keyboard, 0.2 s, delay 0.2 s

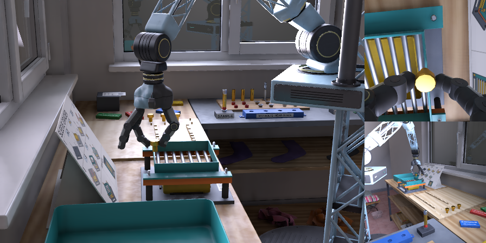R -80 460 1399, 1 100 1, -100 1 6, 24, tips 0 -25 175, 30 95 176, 0 22 177, -30 95 176. Base. Camera 627, 0 28 96, 100 0 0

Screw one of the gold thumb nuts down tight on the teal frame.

> a3 f10 s20 q1 x15
